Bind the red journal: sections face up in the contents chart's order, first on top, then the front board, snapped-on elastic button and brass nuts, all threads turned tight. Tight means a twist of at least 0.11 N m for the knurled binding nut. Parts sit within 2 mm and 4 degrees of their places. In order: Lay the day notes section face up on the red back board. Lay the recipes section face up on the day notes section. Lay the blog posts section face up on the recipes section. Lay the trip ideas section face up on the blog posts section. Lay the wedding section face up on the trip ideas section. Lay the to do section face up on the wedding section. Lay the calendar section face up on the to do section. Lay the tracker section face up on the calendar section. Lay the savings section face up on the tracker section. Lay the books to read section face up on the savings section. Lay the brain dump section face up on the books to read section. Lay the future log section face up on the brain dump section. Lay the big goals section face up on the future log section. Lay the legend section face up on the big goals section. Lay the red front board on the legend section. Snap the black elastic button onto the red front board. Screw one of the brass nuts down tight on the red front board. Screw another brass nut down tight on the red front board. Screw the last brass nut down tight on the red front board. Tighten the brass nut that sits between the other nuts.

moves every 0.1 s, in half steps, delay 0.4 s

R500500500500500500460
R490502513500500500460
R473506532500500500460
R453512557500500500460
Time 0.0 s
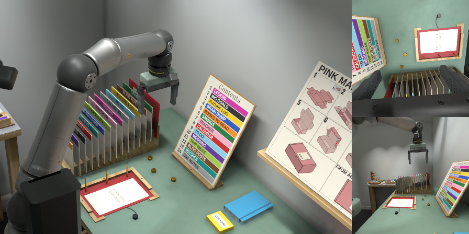C533 R502748636500600500416500446110e449679563

R437518577500500500460
R429522590500500500484
R427524592
R427526590
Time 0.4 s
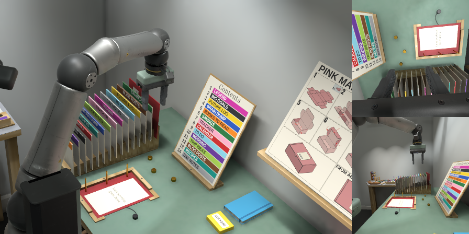C533 R497749641500600500416500446041e449679565

R427528590
R437526577500498500500
R455520556
R475510533
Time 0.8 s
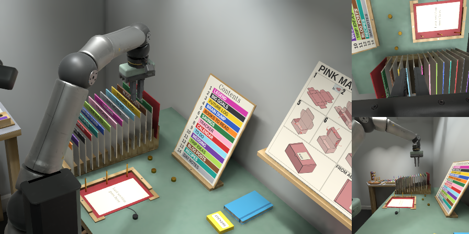C533 R482754661500600500416500446013e448684576

R490504513
R498500502502500500500
R500500500
hold
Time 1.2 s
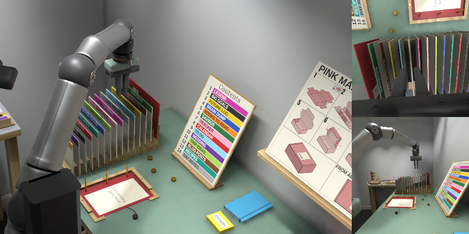C533 R470759676500600499417500445013e446692589

hold
hold
R487510518
R476526537
R473556542
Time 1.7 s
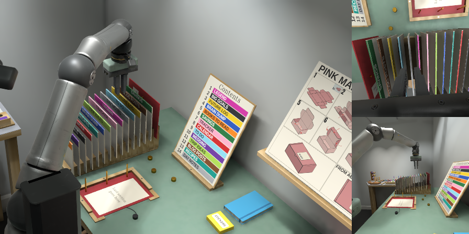C533 R469759677500600500416500445013e445693590

R478578535
R484576522
R495562509
R500548500
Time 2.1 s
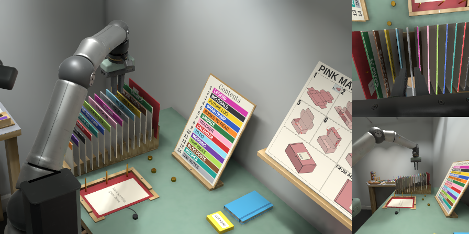C533 R466763682500600500417500445013e445696593

R500540498
R500522500
hold
hold
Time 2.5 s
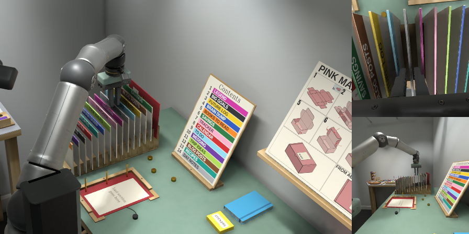C533 R463779686500600500416500445013e444702599

hold
R500498500500500500487
hold
R500500500
hold
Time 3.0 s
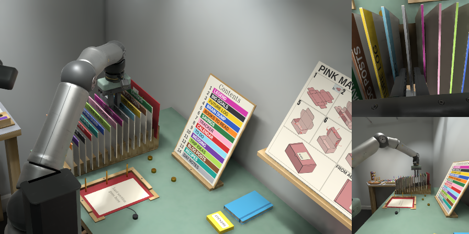C533 R463783686500600500416500445013e445703600

R500484498
R502454498
R505420493
R511394481
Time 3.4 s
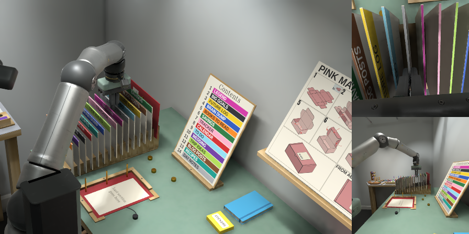C533 R463783686500600500416500445002e445703600

R521380469
R529382456e510466459
R538396439499504504500
R543414420500508510500
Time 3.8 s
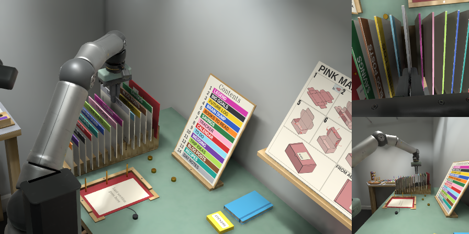C533 R464770685500600500417500445002e444700598

R536442408505516521500
R525472403507528533500
R515494405507536544500
R505508414509540550500
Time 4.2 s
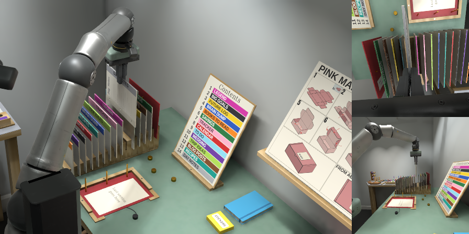C533 R471745673498600501415498447002e446692588

R498518421510542550500
R495526424510542550500
R497532429508542552500
R498536433508542552500
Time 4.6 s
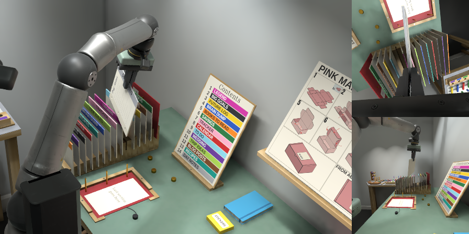C533 R476740652472595510409477466002e449681569

R498542433510540550500
R500548435510540550500
R504556438509540550500
R503566440509538548500
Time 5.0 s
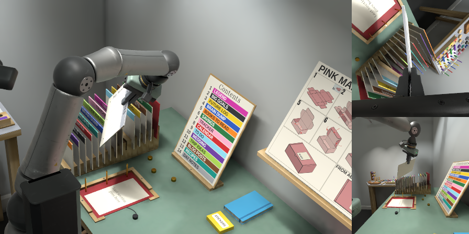C533 R475746636444577531418443492002e449676555

R503576444509536546500
R504586450507534544500
R504598458506532537500
R505610466507528533500e611568501
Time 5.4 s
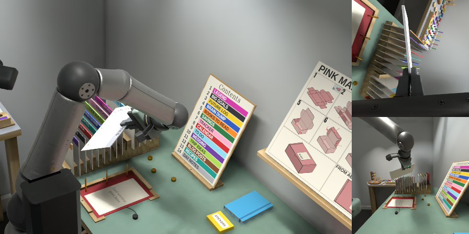C533 R475758621433549556446417508002e452676548

R503614478504522527500e615584504
R502614488503516521500
R499596496502510512500
R500564498
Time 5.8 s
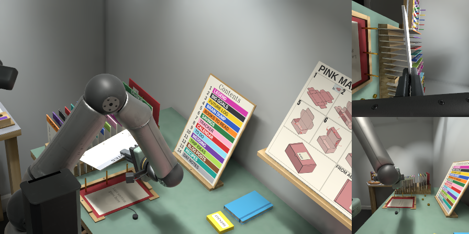C533 R476778611439524576477403512002e468683548

R498534498
R498514500
R500502500
hold
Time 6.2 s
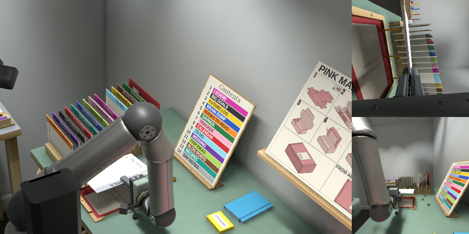C533 R476801609445514583493401511002e491703549

hold
hold
hold
hold
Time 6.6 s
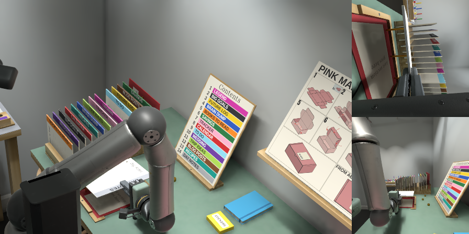C533 R476804608445514582492401512002e494707550

R500502500
R502504500
R502508498
R500510498
R500510500
R502510500
R500510500
R500510500
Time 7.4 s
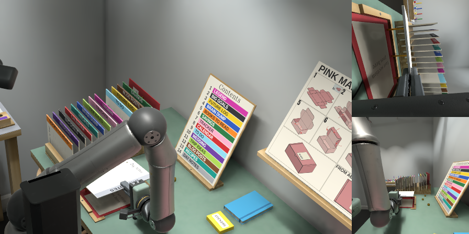C533 R476805608445514582492401512002e495708550

R500510500
R500510500
R500506500
R500502500
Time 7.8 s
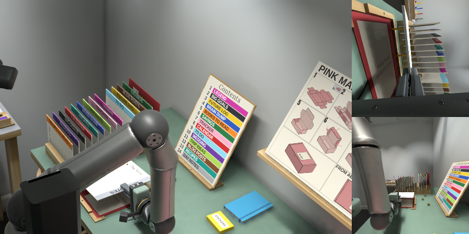C533 R476807608445514582492401512002e496710551

hold
hold
R500500500500500502540
R500500500500500502540
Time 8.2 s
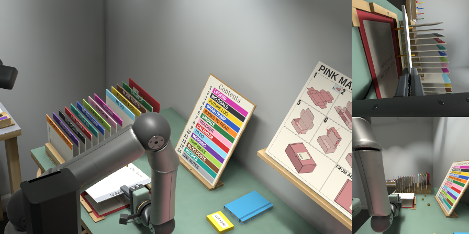C533 R476809608445514582492401512002e497711551

R500500500500500500540
R500500500500500500539
hold
hold
R506498489
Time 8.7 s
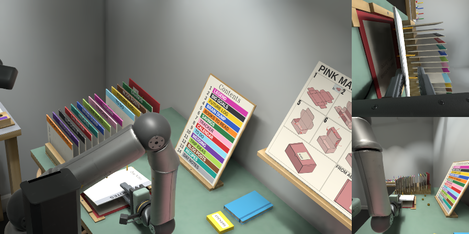C533 R476809608445514582493401512041e498712551

R519494469500500498500
R524470463501498494500
R516436474498490490500
R498412498495482479500
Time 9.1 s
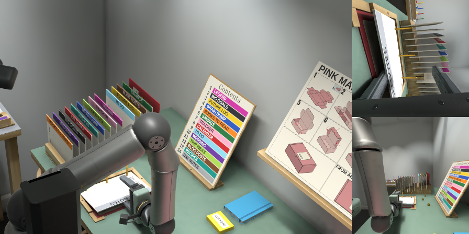C533 R476809608445514582493401512080e498712551

R481406521495474469500
R468410536494468463500
R465418543492466458500
R464428549491464456500
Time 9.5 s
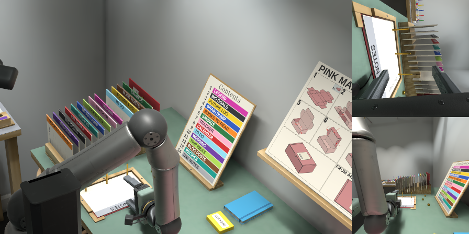C533 R480802602443517581488402512080e493704547

R463436553491462456500
R463444555491462456500
R461450557491460454500
R463458559491460452500
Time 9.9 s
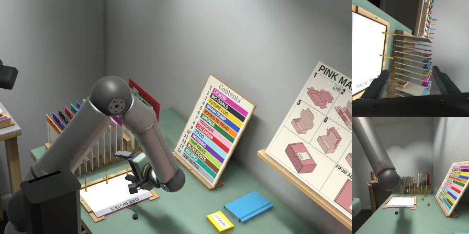C533 R475782609435538565458410512080e469684550

R464466561491460452500
R464472561491460452500
R462478563491460452500
R461484567491462452500
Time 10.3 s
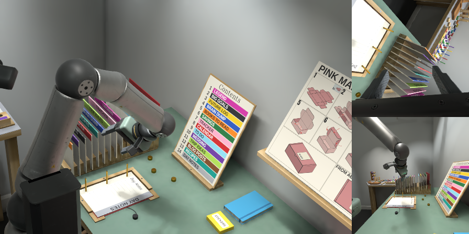C533 R466769621437566541428431500080e449675551

R463490569491462452500
R460496573491462454500
R460502579491462456500e493522562
R460510575492470462500
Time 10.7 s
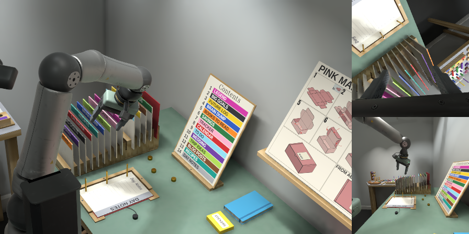C533 R458763635457588518411461478080e440673554

R469516560496480475500
R478514537498490488500
R492508515499496494500
hold
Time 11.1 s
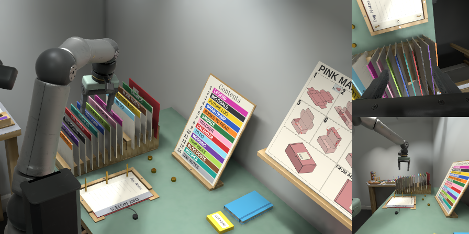C533 R449761651487599503412490453080e437676565

hold
hold
hold
R500500498502500500460
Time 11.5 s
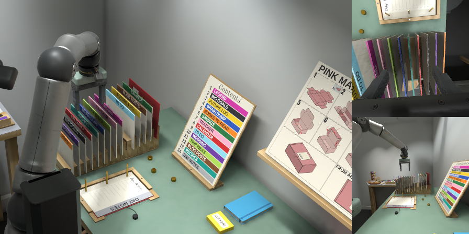C533 R444764660500600499417500445080e435680574

R500500500500500500460
R500500500500500500460
R500500500500500500473
hold
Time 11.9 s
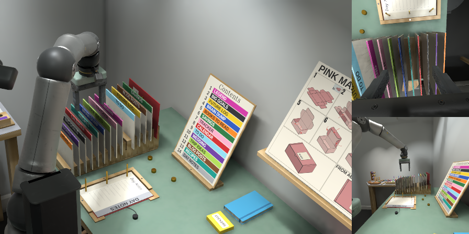C533 R444764660500600500417500445080e435680574

hold
R499502504
R489512521
R476526537
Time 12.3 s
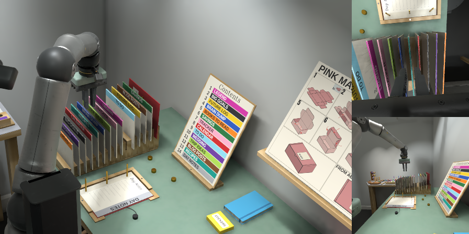C533 R444764660500600500417500445013e435680574

R471554542
R474576536
R486576522
R495562507
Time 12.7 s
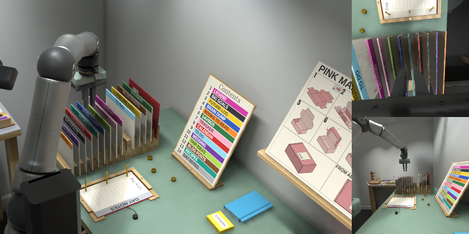C533 R443765662500600500417500445013e435681576

R498548500
R500540500
R500522500
hold
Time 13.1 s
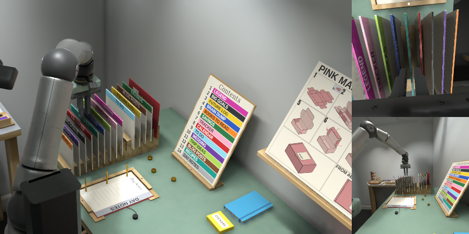C533 R438781669501600500416500445013e435688587

hold
hold
R500500500500500502487
hold
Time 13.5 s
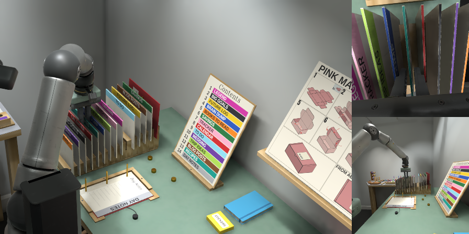C533 R438788669500600500416500445013e436689588

R500500500500500500500
R500500500
R500496500
R502470500
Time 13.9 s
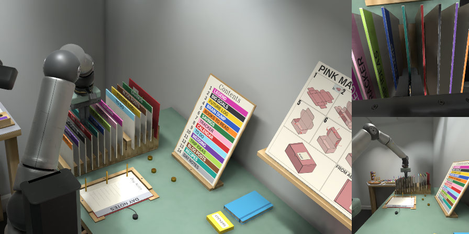C533 R438788669500600500417500445002e436689588

R503440496
R508408487
R516386478
R524382463
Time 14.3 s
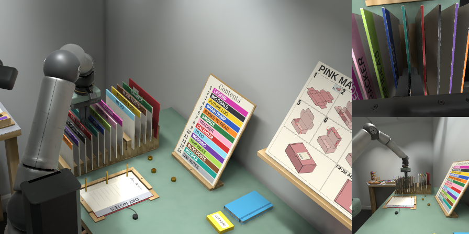C533 R438787669500600500417500445002e436689588

R532390450
R542404436501504504500
R548424422502510512500
R550454415504522527500
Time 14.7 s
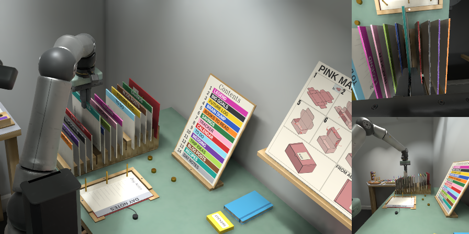C533 R442762664500600500417500445002e434681577

R545480418506532537500
R540500427507538546500
R532512436509540550500
R531520444510542550500
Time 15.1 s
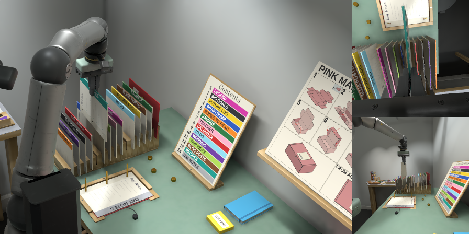C533 R450746650493600502414495450002e433675564

R529524446510542550500
R528530450510542552500
R527534454508542552500
R529538454509542550500
